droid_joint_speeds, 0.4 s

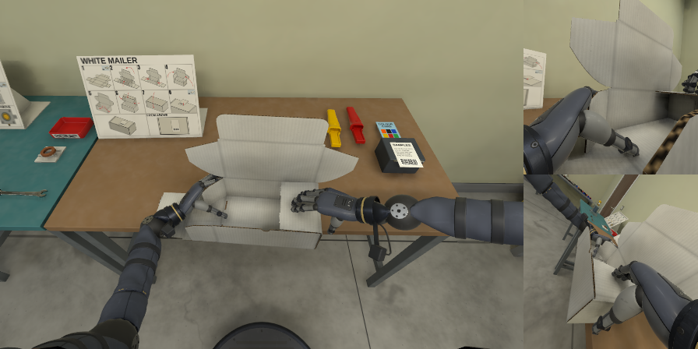R joints 70 62 -112 113 117 -3 -56, 427 -137 898, 16 31 -94, 41 84 34, 96, tips 15 -12 123, 17 103 125, 2 107 125, -13 107 122, -28 103 103. L joints 9 8 4 62 111 -61 -72, 540 117 842, 22 -88 -42, -76 12 -64, 96, tips 33 13 122, 22 -107 124, 4 -106 125, -12 -107 122, -28 -105 102. Torso joints 778. Base. Head 0 52. Camera 122 -1 1482, 62 0 -79, 0 -100 0

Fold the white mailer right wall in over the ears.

[-0.63, -0.10, 1.06, -0.43, 0.25, -1.11, -0.70, 0.09, 0.000, 0.000, 0.000, 0.008, 0.003, 0.001, 0.002, -0.003, 0.000, 0.000, 0.000, 0.000, 0.000, 0.000, 0.000, 0.01, 0.00, 0.00, -0.01, 0.00, 0.00, 0.00, 0.00, -0.007, -0.002, -0.002, -0.005, -0.002, -0.002, 0.000, 0.000, 0.000, 0.000, 0.000, 0.000, 0.000, 0.000, 0.000, -0.001, 0.000, 0.000, 0.000, 0.00, 0.00]
